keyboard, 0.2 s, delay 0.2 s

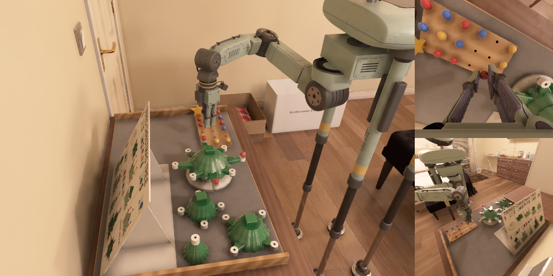R 3 656 1011, 0 100 0, 56 0 -83, 17. Base. Camera 756, 0 59 81, 100 0 0

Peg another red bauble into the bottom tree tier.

> a20 r12 s41 e5 x6
